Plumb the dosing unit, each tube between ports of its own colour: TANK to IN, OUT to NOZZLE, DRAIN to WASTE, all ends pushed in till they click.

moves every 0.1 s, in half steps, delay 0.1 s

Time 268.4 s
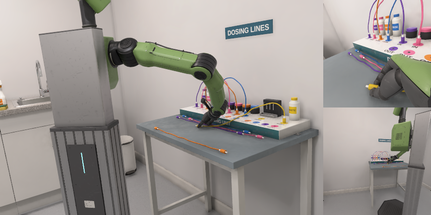C512 R544602612440573533546498589003t517533625i516558626m506543574r490540566e541518529

Rt500518494i503484494
Ri503484493m500500497r500500497
Rt499515495i502485495m500500497r500500497
Rt500517494i503484493m500500497
R500498500t500516495i503484494m500500497r500500497
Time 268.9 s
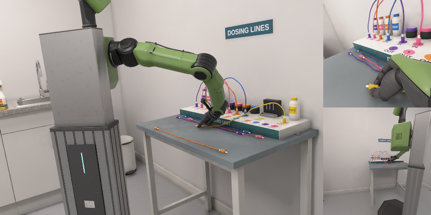C512 R544602612440573533546498589002t517534624i516557626m506544569r490540561e541518529

R502482501500492507500t500517494m500500497
R498460506501484513500t499512496i500488496m500500497r500501497
R475440524507474515500t500508498i500493498m500500497r500501497
R452428542514468511500i500492497m500500497
R468426553522472501500t501507498m500501498r500501499
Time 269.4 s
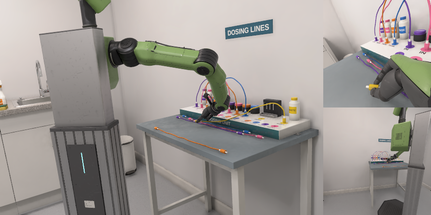C512 R539592616429566525531497595002t516534624i516558626m506544565r490541557e544512534

R510430554524484491500r500502500
R557442547523498485500
R587450537523506482500
R593448526529508481500t501510497
R582440520533504482500t501511497i501490497r500500499
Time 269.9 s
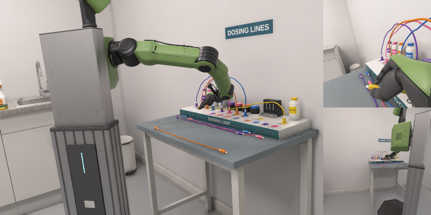C512 R553576628437568537525473593003t516533624i516557625m506545564r490543557e545512538

R566452511529504487500t502513496i502488496m500500499
R551468505522506491500t502514495i503486495
R529486501512506497500t502516495i503485494
Rt501510497i502490496
Rt500507498i500492497
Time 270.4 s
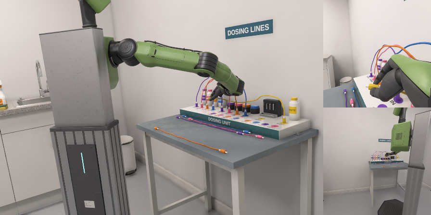C512 R564569630443565550526457586002t517534624i517558626m506545563r490543556e545517538

hold
hold
Rm500500501
B496500495
B485500482
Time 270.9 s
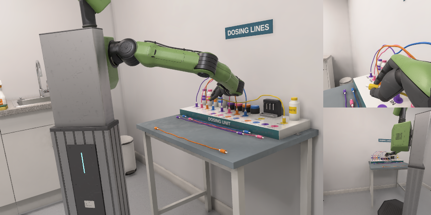C512 R564569629443565550526457586003t517534624i516558625m506545563r490543556e544517537

R501500496 B470501463
B456502446
R500496486t501509498r500500501 B448503437
Rt501508498i501492498 B448503437
B454502444
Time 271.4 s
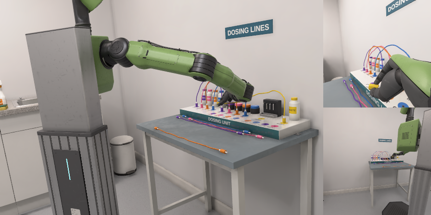C512 R569569580453565560542457580003t517534624i516558626m506545564r490543556e533517494

B465501459
R500500509 B480501477
R501502509
R500502511
hold
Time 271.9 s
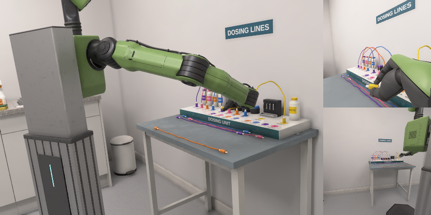C512 R568569560458565563548457576003t517534624i516558626m506545564r490543557e525517476

hold
hold
hold
R512504507498504489500
R527508513497508475500
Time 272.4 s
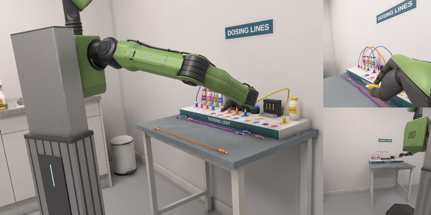C512 R569569560460567563548456576003t517534624i516558626m506545564r490543557e525517476

R543510517494514461500
R556514515489518451500
R565514514487520444500
R570512512488522442500
R573512507489524444500t501509497i502490496
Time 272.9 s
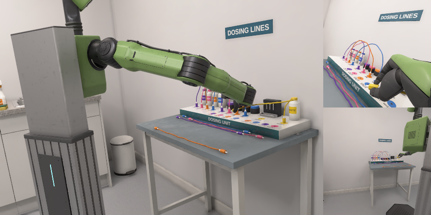C512 R585573564502580560537444574003t517534624i516558626m506545564r490543557e525518477

R573512505489526446500t501511497i502488496m500500499r500500499
R570514508486528447500t501513496i502487495
R565518514483530449500t500515495i502486495
R557518524480532452500t501516495i503484494
R550516537477534455500t501517494i503483493
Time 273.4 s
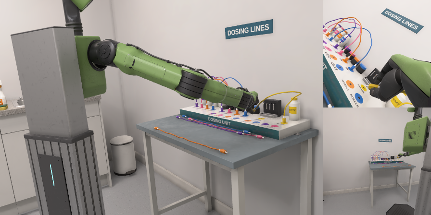C512 R604577565551575542529439574002t517534624i516558625m506545563r490543556e522533481

R539508549468536460500
R531504559462534466500
R526494561456532476500
R528490556449530487500
R525494551444526500500
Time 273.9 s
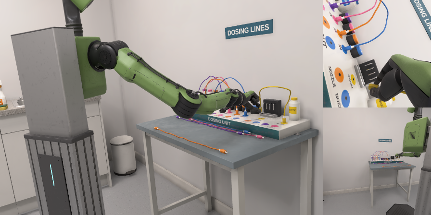C512 R614577577576565499537458583002t517534624i516557625m506545563r490543556e519551504

R521500545443518510500
R512508547447510520500
R505516547456502524500
R506534539474496518500e502466589
R513544522490494509500t501514495i503486495
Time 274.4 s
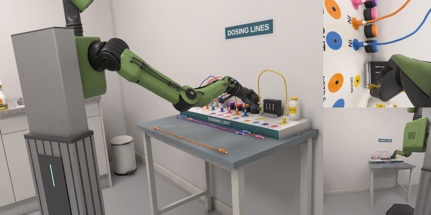C512 R616580588565568467546499589002t517534624i516557625m506545563r490543556e520548535

R510534506t501516495i503484494
Rt501517494
Rt500511497i501488496
Rt500507498i500492497
hold
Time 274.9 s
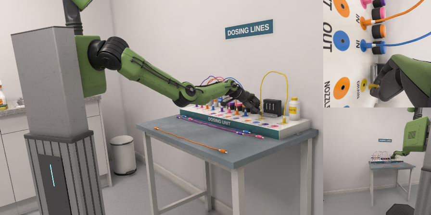C512 R618585589565568467545500589002t517534624i516558626m506545563r490543556e520546538

Rm500500501
R502500501
R503500499
hold
hold
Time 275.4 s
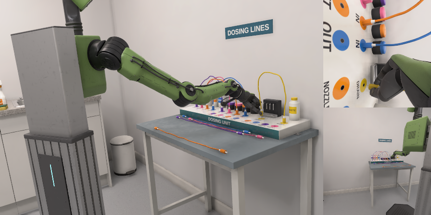C512 R618585589565568467545500589003t517534624i516558625m506545563r490543556e520546538

R501502503502504505500
R503506503503508510500
hold
R499504502
R497504501
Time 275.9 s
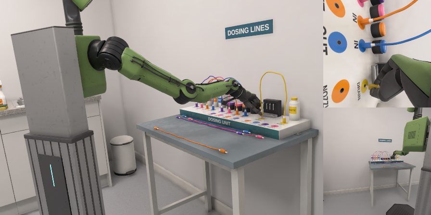C512 R619586589561572466548501588003t517534624i516558625m506545564r490543556e520544541

R497506501
R499508502
R499510502500500500500
hold
R500504500t501509497r500500501
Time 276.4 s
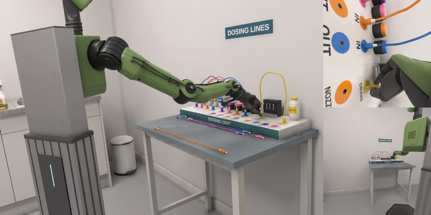C512 R618587590561572466548501588003t516534624i516558625m506545564r490543556e520544541

Rt502510497i502489497
Rt502512496i502488496m500500499
Rt502513496i502486495r500500499
Rt503515495i503484494
Rt503517494i503483493
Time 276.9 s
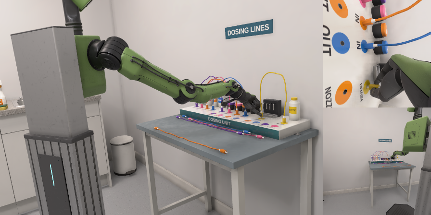C512 R618587590561572466548501588002t516534624i516558626m507545563r490543556e520544541

R501504498t503518494i503481493
R500508496t504527489i505473487
R500512496t504528488i506472486
R498516495t504528488
R498520493i506471486
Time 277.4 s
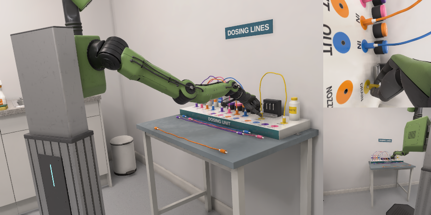C512 R618588589561572467548500588001t516535624i516557625m507545563r490543556e520544541

R500520494497500501500
R500520494
hold
hold
hold
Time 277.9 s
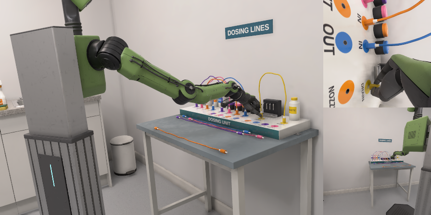C512 R618588589562571467547500588001t516536624i516558626m507545563r490543556e520544541

R500520494t505529487i506469484
R501522492t506530486i507468483
R501522492
hold
hold
R501510496t503516494i503482493
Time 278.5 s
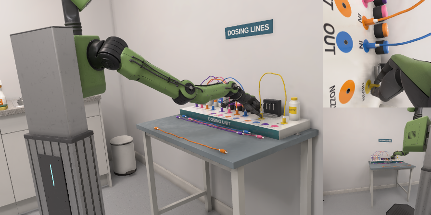C512 R618588589562571467547500588000t516536624i516558626m507545563r490543556e520544541

R501502498t499500500i500499500
R502500501t500498500i500501500
R500498500t500498500i500502500
R500492500498496495500
R501484498495492490500
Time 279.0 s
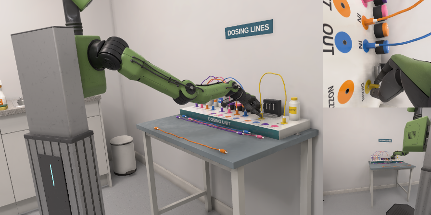C512 R618588589561571466547501588005t516533624i516560626m507545563r490543556e520545540

R501480498494490487500
R498480499496490488500
R498488499497494492500
Rt499501500i499501500m500500502r500499502
R500498500t499500500m500497504r500498506
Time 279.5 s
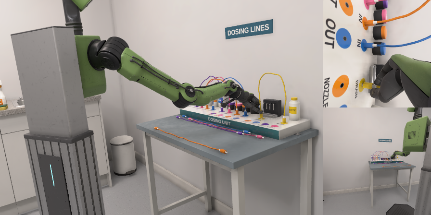C512 R618584589569565468541501591005t516533624i516561626m507545563r490543556e519547537

Rm500499507r500497507
Ri500500499m500500504r500498507
Rm500500503r500499505
Rt499499501i500498500m500500506r500500504
R501500498t499503500i500496500r500500502
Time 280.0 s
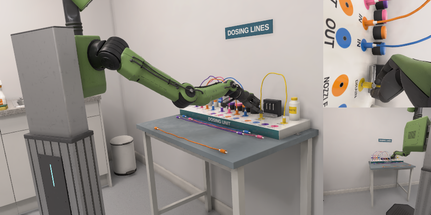C512 R618584589569565468541501591004t516533624i515561625m507543569r490540565e519547536

R498500499
Rt500505500i501494500
Rt500504500i500499500
Rt500504501
Rt500504500
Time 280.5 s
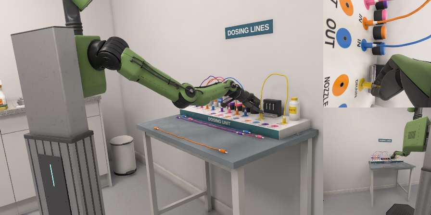C512 R618584589569565468541501591000t515537624i516557626m507543574r490540566e519547536

Rt500505500i500501500
R503502497t500505500i500498500
R503506497t501512496i502487496m500500498r500500498
R501510498t502517493i503481493m500500497r500500497
R499514497500498500500t503518492i504479492m500500497
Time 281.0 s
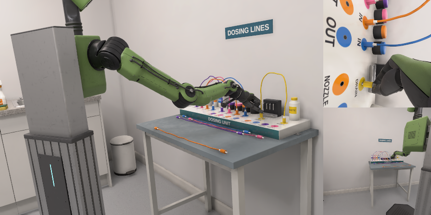C512 R618584589570564468541500591000t514542625i516558626m507543573r490540565e519547536

R497520497t503521491i504477491m500500497r500500497
R498524495t504523490i505474489m500500497r500500497
R498530493t504526488i504471486m500500497
R498534489t504528485i505468483m500500497r500500497
R498536489t506531483i507466481m500500497
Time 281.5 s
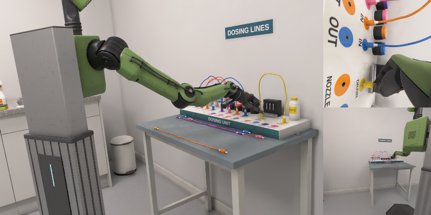C512 R618585589571564470540498592000t513544624i516558626m507543569r490540561e519548536

R498542489m500500497r500501497
R498546489496500505500m500500497
R497548486m500500497r500501498
hold
R499546487
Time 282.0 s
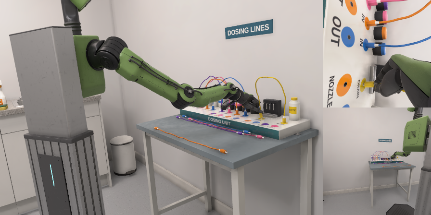C512 R618585589573563472539497592000t512546623i516559626m507543564r490541557e519548535

Rt507528485m500501499r500501499
hold
hold
hold
hold
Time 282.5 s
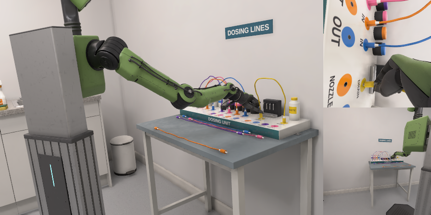C512 R618585589573563472539496592000t512546623i516559626m507544563r490542556e519548535

hold
R497550480
R497554473
hold
R500552478
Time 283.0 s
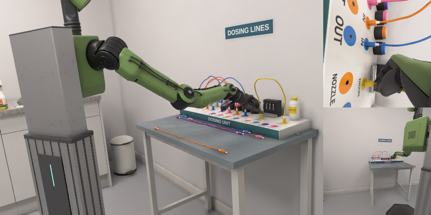C512 R618586587573562472539496592000t513547623i515559626m507544563r490542556e519549533

hold
R494544487
hold
hold
hold
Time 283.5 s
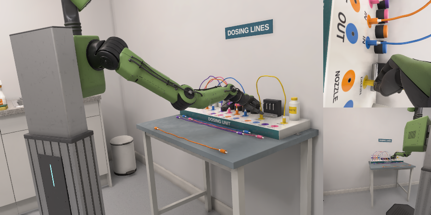C512 R618586587573563472539496592000t513547622i515559626m507544563r490542556e519549533

hold
R497520503m500501500r500501500
R499498515t505518491i505473488m500500502r500500502
R498494516t503499499i502490496m499500504r500499505
R492494514t502487501i500504499m499499510r500497509
R482494512t501486501i499507500
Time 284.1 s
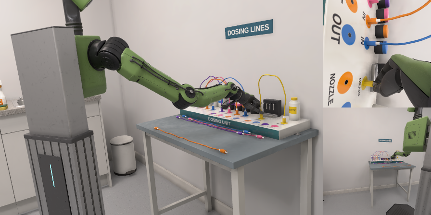C512 R619586588570564469540500592000t514542624i516557625m506544566r490542559e519548536

R473492513t501487501i499508501r500499505
R470492512499498502500t500493501m500500502
R466492510501498503500t500499500i499501500m500500501
R451482505i500499500
R441472497504502501500
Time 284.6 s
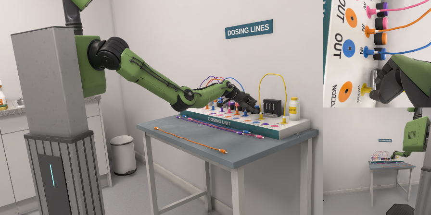C512 R611584592570565470539500592010t515529625i515564626m506544574r490540566e516552532

R455474493517514506500
R481484495534526513500
R496492499545534517500
R500494500547536518500
R499494502547536518500
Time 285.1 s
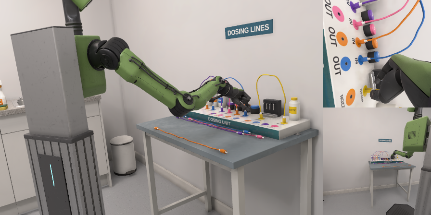C512 R603579591558578476556483581008t515530624i516563626m506544574r490540566e516554526

R499496502547534518500
R499498504547536518500
R500502504547536518500
R500502506547534518500
R500502506547534518500
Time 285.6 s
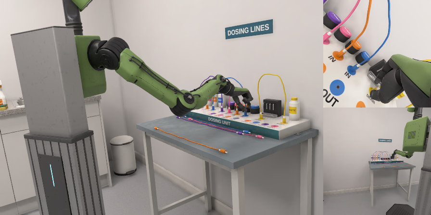C512 R603579593539592497581467549008t515530624i516563626m506544574r490540566e516553526

R500502506547536518500
R500502504547536518500
R499502504547536518500
R497504503547536518500
R497502503547536518500
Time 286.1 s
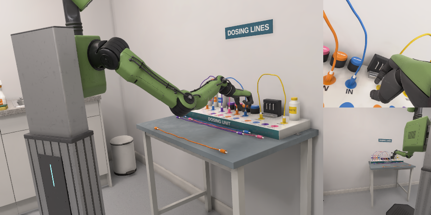C512 R602580595528593525595470507008t515530624i516563626m506544574r490540566e516554525

R496504505545536517500
R498504506547536518500
R497506507545534517500
R498506510543532517500
R501510513537526514500
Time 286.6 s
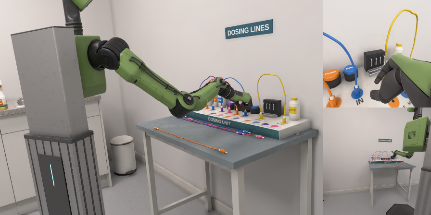C512 R601581598526581552594490468008t515530624i516563626m506544574r490540566e515555525

R508514529524512509500
R514518542509498504500
R510514534502492501500
R506506513498496499500
hold
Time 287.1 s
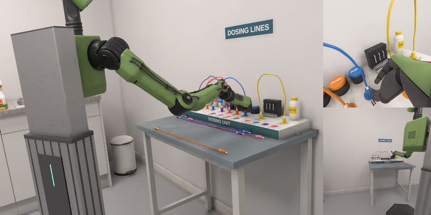C512 R603584605525574562593500462008t515530624i516563626m506544574r490540566e515554532

hold
Rt500499500i500501500
R499502502
hold
hold
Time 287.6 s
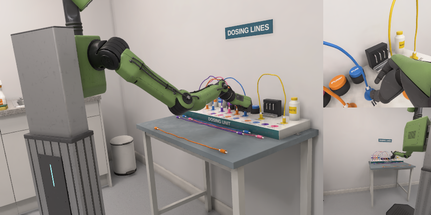C512 R603584605525575562593500462009t515529624i516564626m506544574r490540566e515554533

R500498500
R502500507500498500500
R503502514
R504506517500496500500
R504506517501496498500
hold
